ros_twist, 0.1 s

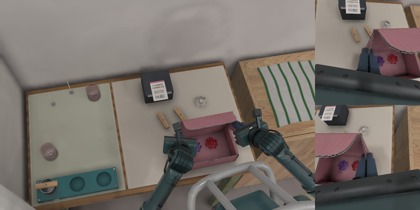R 467 -197 162, 69 18 -70, 28 -96 2, 2. L 466 19 162, 69 -18 -70, -27 -96 -2, 2. Base. Camera -2 217 1353, 45 -11 -89, -19 -98 2

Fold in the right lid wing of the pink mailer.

right_twist: {linear: {x: -0.041, y: 0.038, z: -0.026}, angular: {x: 0.10, y: -0.42, z: -0.79}}
right_gripper: {position: 0.000}
left_twist: {linear: {x: -0.042, y: -0.031, z: -0.022}, angular: {x: -0.09, y: -0.44, z: 0.76}}
left_gripper: {position: 0.000}
cmd_vel: {linear: {x: 0.000, y: 0.000}, angular: {z: 0.00}}
